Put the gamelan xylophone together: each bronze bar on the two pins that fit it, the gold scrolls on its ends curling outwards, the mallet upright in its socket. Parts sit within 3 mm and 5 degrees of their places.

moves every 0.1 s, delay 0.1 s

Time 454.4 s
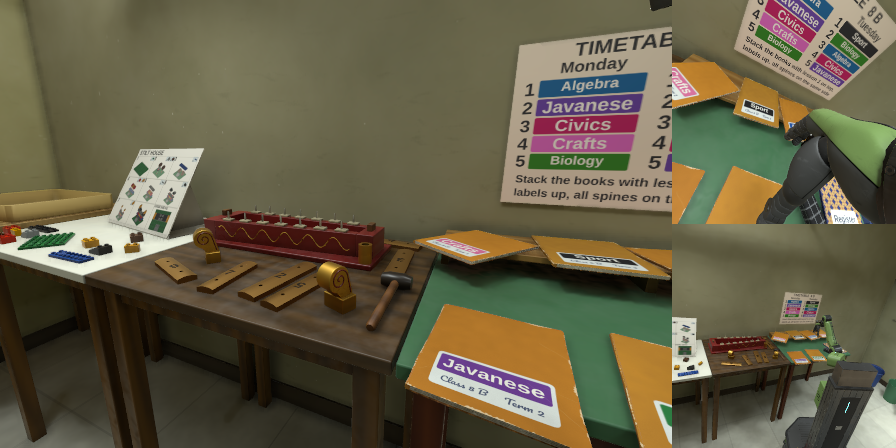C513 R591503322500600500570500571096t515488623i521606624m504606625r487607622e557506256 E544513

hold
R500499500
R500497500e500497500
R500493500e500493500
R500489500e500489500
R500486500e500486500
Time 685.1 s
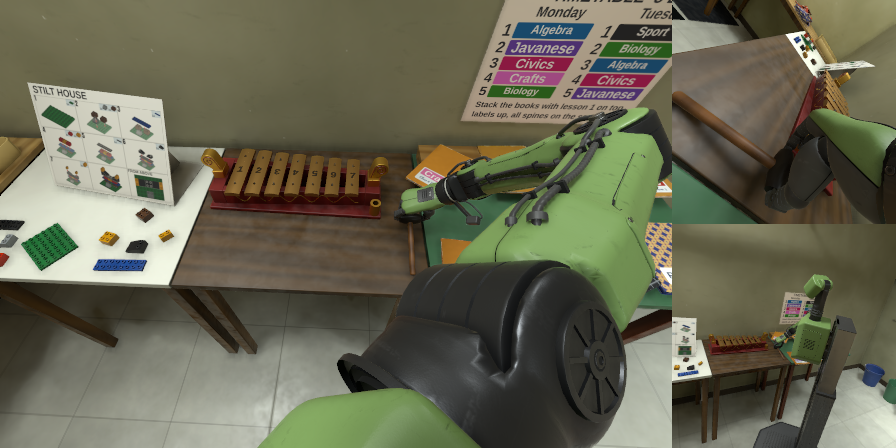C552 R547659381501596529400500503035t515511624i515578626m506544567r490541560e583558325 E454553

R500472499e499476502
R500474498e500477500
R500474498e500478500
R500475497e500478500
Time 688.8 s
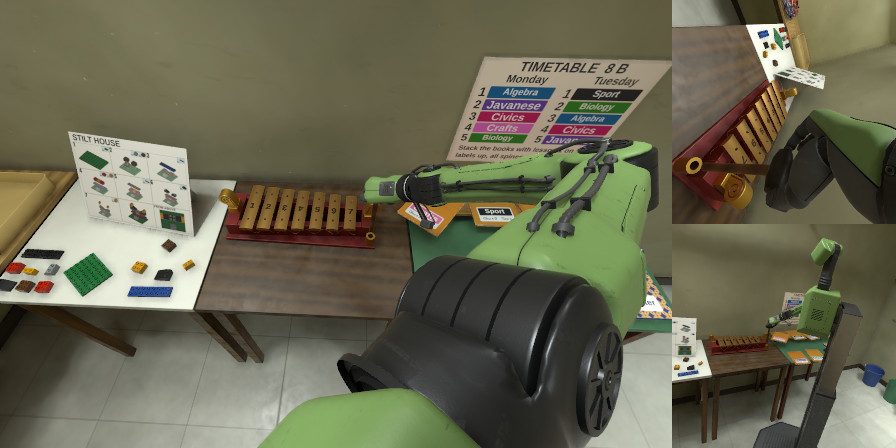C552 R524650392503579562400499507034t514512624i515577625m506545563r490543556e584564321 E454553

hold
hold
R499502500
R500508500e500508501
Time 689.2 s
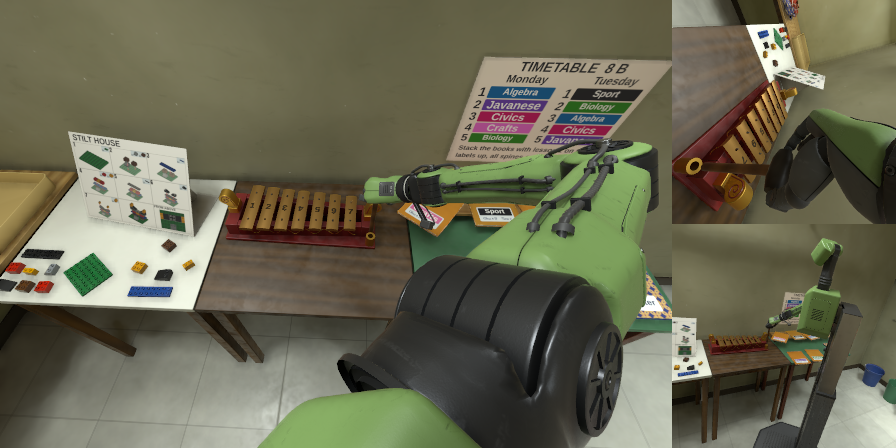C552 R524650392503579562400499507034t514512624i515577625m506545563r490543556e584564321 E454553

R500516500e500516500
R500520500e500520501
R499517500e500517501
R499509500e500510501
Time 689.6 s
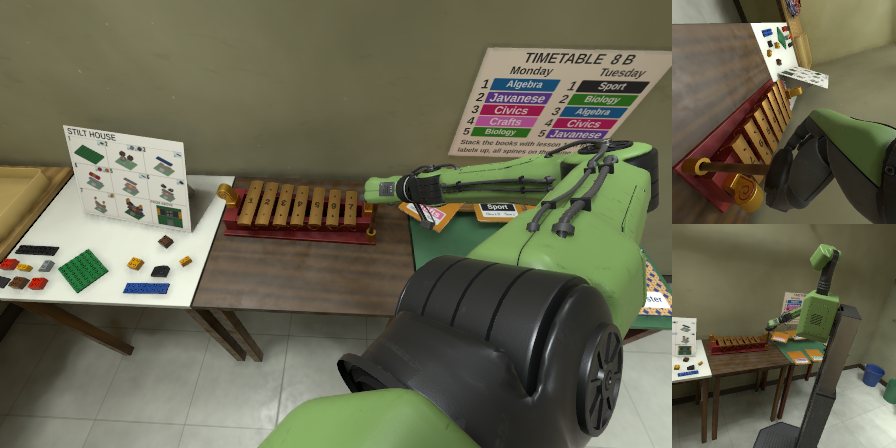C552 R524650392503579562400499507034t514512624i515577625m506545563r490543556e584564321 E454553

hold
Rt502522497r500500499
hold
hold
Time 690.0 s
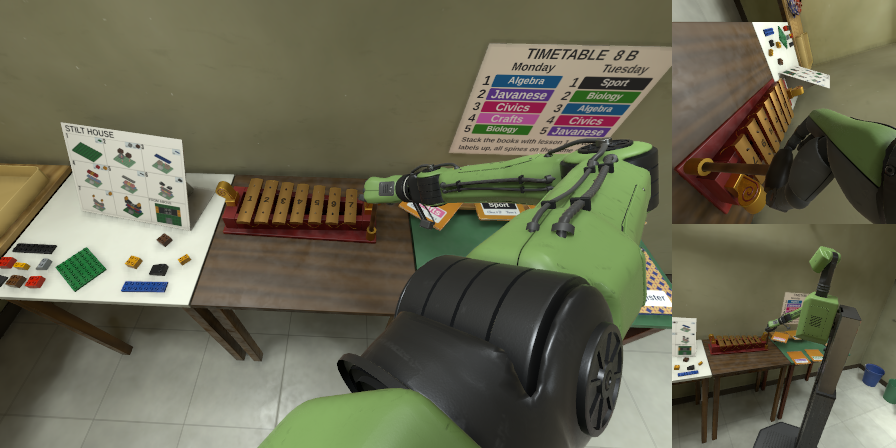C552 R524650392503579562400499507034t514511624i515577625m506545563r490543556e584564321 E454553

hold
R500503500e500503501
R500510500e500510501
R500517500e500518500
R499520500e500520500
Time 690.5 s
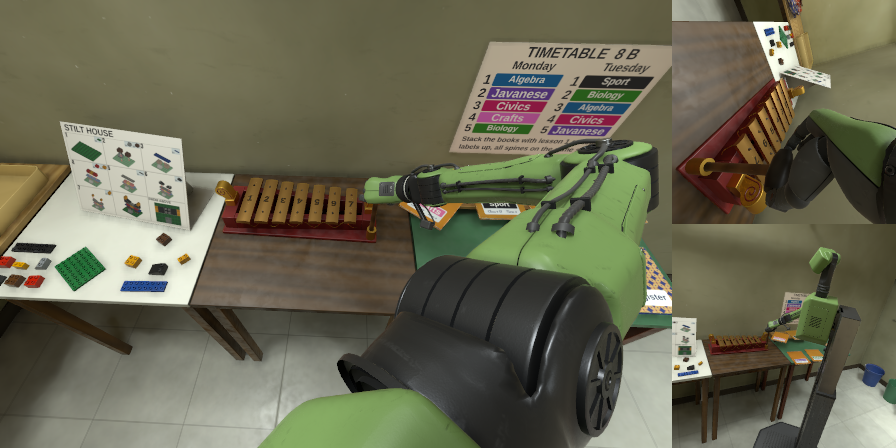C552 R524650392503579562400499507034t514511624i515577625m506545563r490543555e584564321 E454553

R499516500e500517501
R499508500e500509501
hold
hold
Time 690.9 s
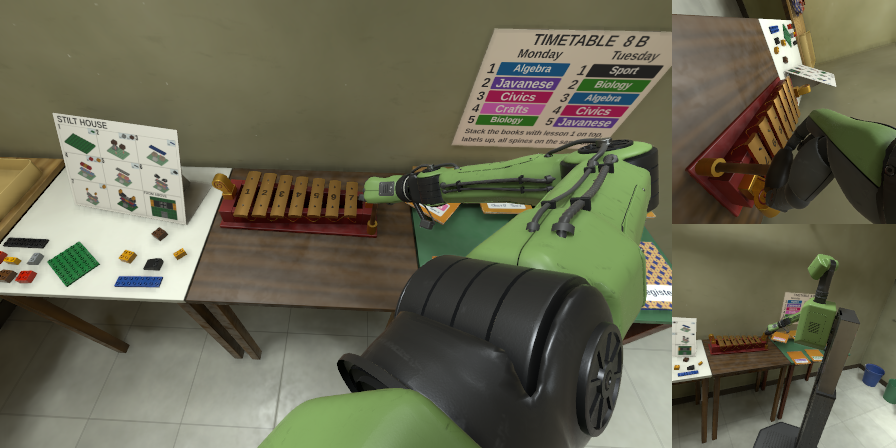C553 R524650392503579562400499507034t514511624i515577625m506545563r490543555e584564321 E454553

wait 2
R500500500t501512499i501488498
Rt500501500i500499500
Rt500499500i500501500
Rt500497500i500503500
Rt500497500i500503500
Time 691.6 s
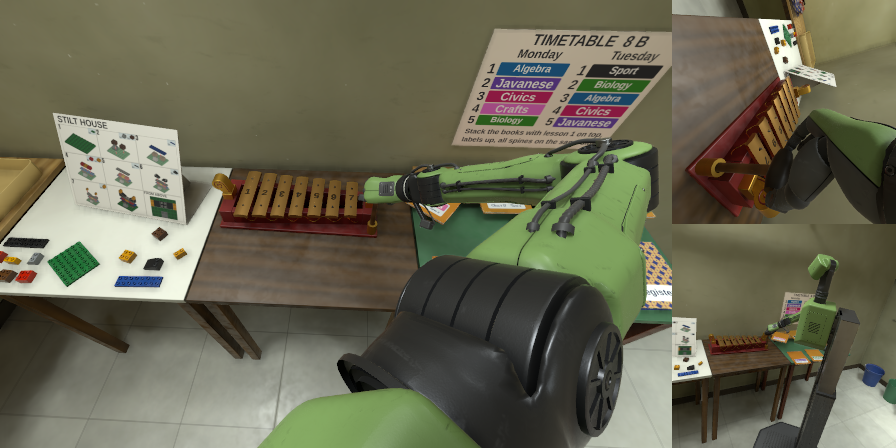C552 R524650392503579562400499507037t514510624i515579625m506545563r490543555e584564321 E454553

Rt500493500i500509500m500499502r500499502
Ri500510500m500499506r500499505
Rt501497500r500499506
Rt501500500i500503500m500500506r500499505
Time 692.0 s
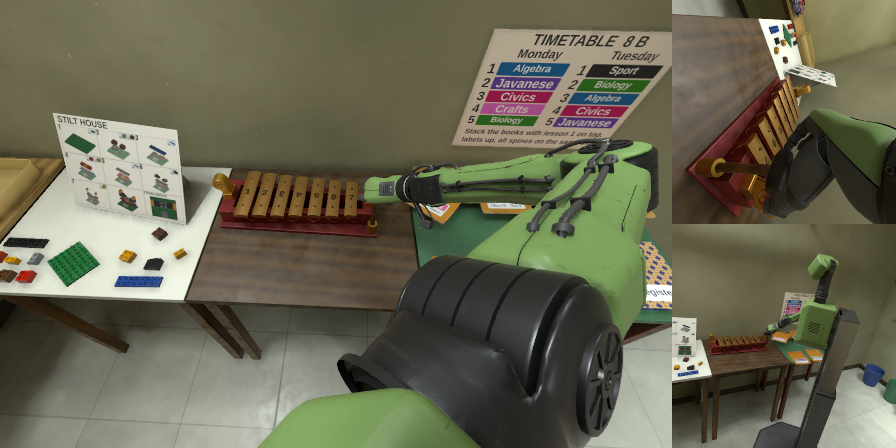C552 R524650392503579562400499507048t514503625i515588626m506544567r490542559e584564321 E454553

Rm500500506r500499505
Rr500499504
Rr500499503
Rm500500501
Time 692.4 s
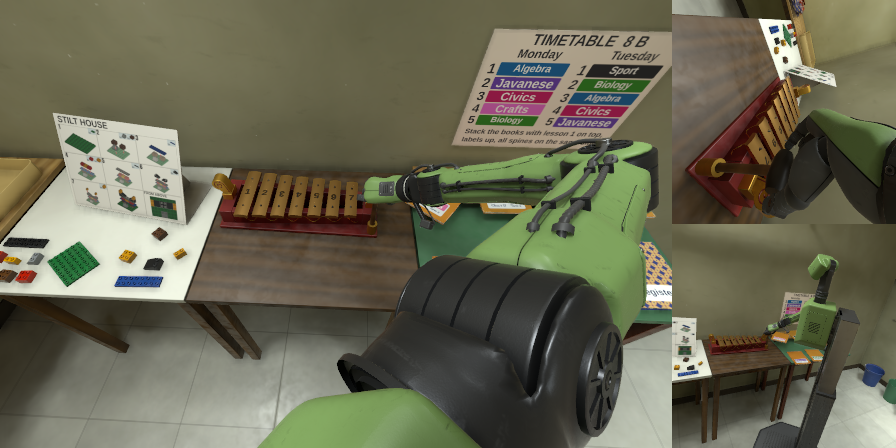C552 R524650392503579562400499507048t515504625i515590626m506544573r490541565e584564321 E454553

hold
hold
hold
hold
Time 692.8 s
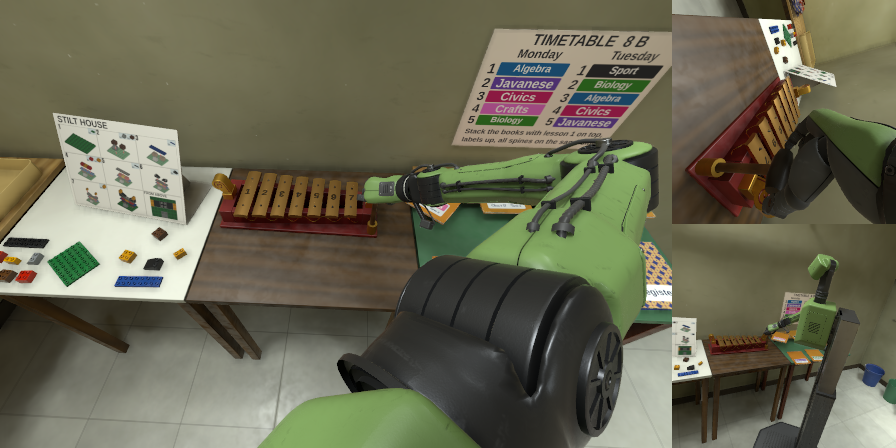C552 R524650392503579562400499507048t515504625i515590626m506544574r490540565e584564321 E454553

R500498500
R500493500e500493500
R500485500e500485500
R500477499e499477502
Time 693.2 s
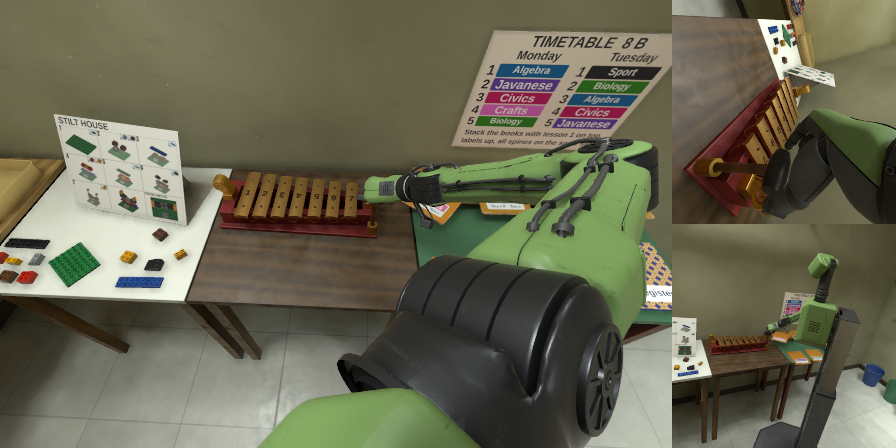C552 R524650392503579562400499507048t515504625i515590626m506544574r490540565e584565321 E454553

R500472499e498471504
R500472499500500501500e498472504
R501474498e499474502
R501475498e499476501
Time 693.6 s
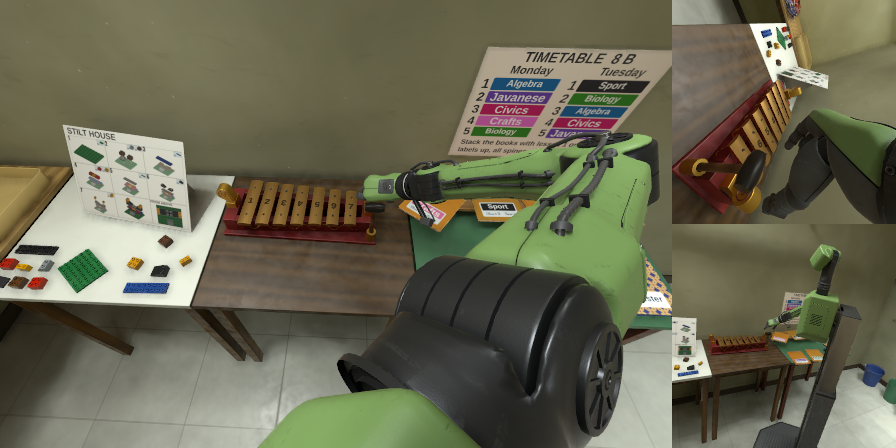C552 R524649392503579561400499506048t515504625i515590626m506544574r490540565e584564322 E454553

R501475498e500477501
R501479498e501482497
R502487498e502490495
hold
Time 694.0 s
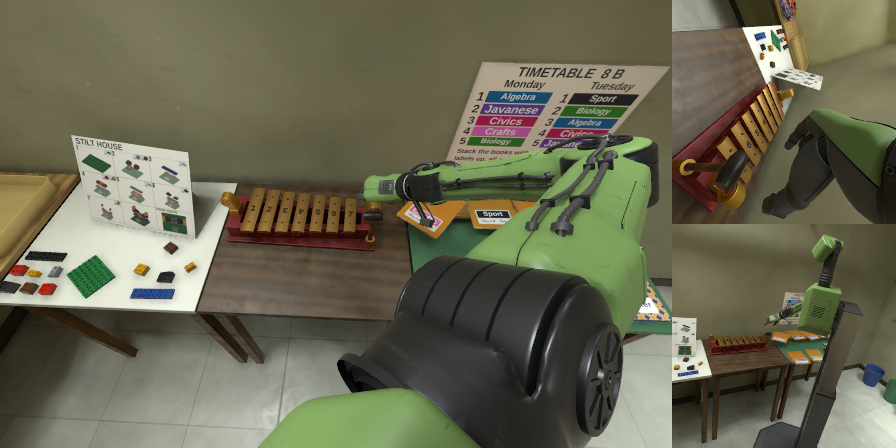C552 R524650392503579561400499507048t515504625i515590626m506544574r490540565e584564322 E454553

R500500500
hold
hold
hold
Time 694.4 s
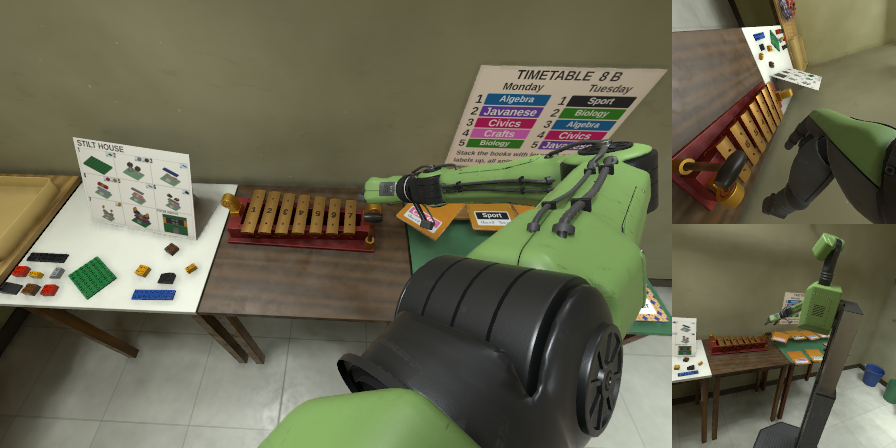C552 R524650392503579562400498507048t515504625i515590626m506544574r490540565e584565321 E454553

hold
hold
hold
hold
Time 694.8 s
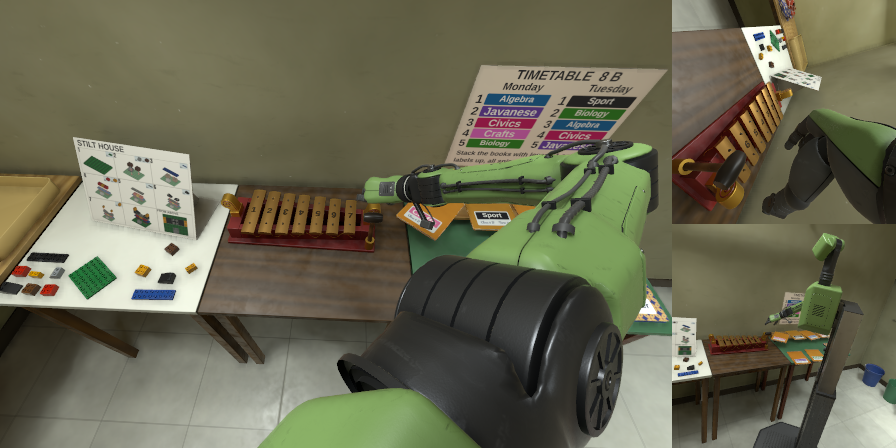C552 R524650392503579562400498507048t515504625i515590626m506544574r490540565e584565321 E454553

hold
hold
hold
hold
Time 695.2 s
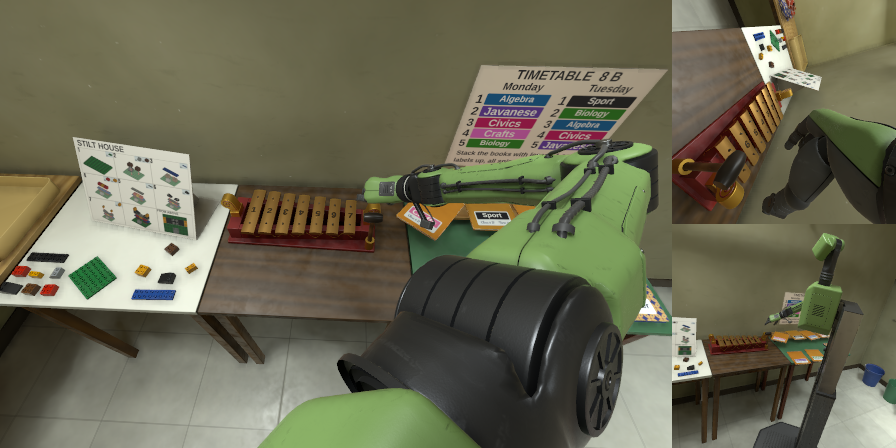C552 R524650392503579562400498507048t515504625i515590626m506544574r490540565e584565321 E454553

hold
hold
hold
hold
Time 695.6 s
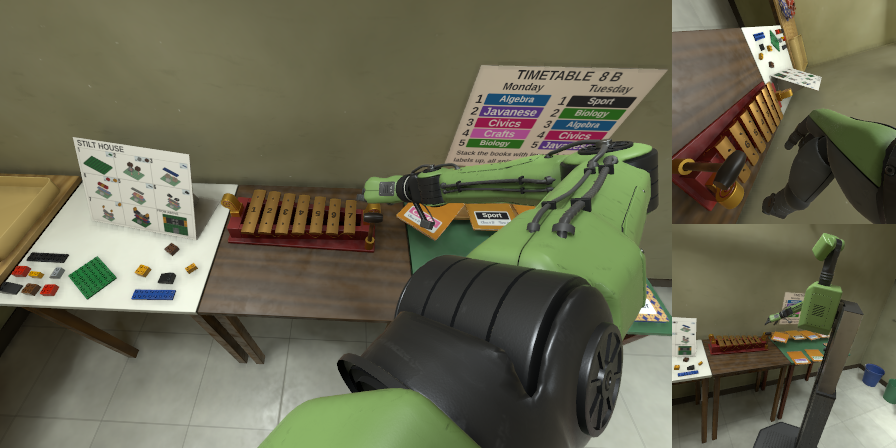C552 R524650392503579562400498507048t515504625i515590626m506544574r490540565e584565321 E454553

done
